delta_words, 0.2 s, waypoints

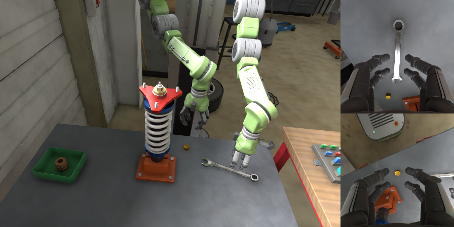R 136 598 640, 0 100 0, 90 0 -43, 34, tips 18 -25 146, 18 26 147, -18 25 146, -18 -25 147. L 306 649 493, 0 100 1, -35 1 -94, 33, tips 18 24 146, 18 -24 147, -18 -24 146, -18 24 146. Base. Camera 726, 4 65 76, 100 -6 0

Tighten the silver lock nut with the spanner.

R right 0 open 1t500500501i500501500m500500500r500500500 L down 15 near 1t500500500i500500500m500499500r500500500 B500500500
